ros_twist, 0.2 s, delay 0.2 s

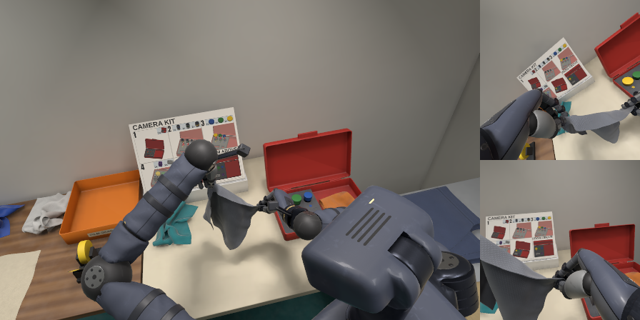R 524 -26 218, 54 47 -70, 79 -57 23, 0, tips 14 42 124, 22 50 125, 2 48 126, -12 47 122, -28 49 109. L 555 118 357, 1 0 -100, -99 15 -1, 0, tips 17 -47 122, 26 -57 126, 4 -53 124, -13 -49 122, -27 -51 109. Base. Camera -77 249 977, 72 -26 -64, -39 -92 -7

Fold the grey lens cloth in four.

right_twist: {linear: {x: -0.056, y: -0.002, z: 0.032}, angular: {x: -0.32, y: 0.22, z: 0.30}}
right_gripper: {position: 0.000}
right_thumb: {thumb_x: 0.000, thumb_y: 0.000, thumb_z: 0.000}
right_index: {index_x: 0.000, index_y: 0.000, index_z: 0.000}
right_middle: {middle_x: 0.000, middle_y: 0.000, middle_z: 0.000}
right_ring: {ring_x: 0.000, ring_y: 0.000, ring_z: 0.000}
right_little: {little_x: 0.000, little_y: 0.000, little_z: 0.000}
left_twist: {linear: {x: -0.049, y: 0.048, z: -0.040}, angular: {x: 0.00, y: -0.01, z: -0.16}}
left_gripper: {position: 0.000}
left_thumb: {thumb_x: 0.000, thumb_y: 0.000, thumb_z: 0.000}
left_index: {index_x: 0.000, index_y: 0.000, index_z: 0.000}
left_middle: {middle_x: 0.000, middle_y: 0.000, middle_z: 0.000}
left_ring: {ring_x: 0.000, ring_y: 0.000, ring_z: 0.000}
left_little: {little_x: 0.000, little_y: 0.000, little_z: 0.000}
cmd_vel: {linear: {x: 0.000, y: 0.000}, angular: {z: 0.00}}
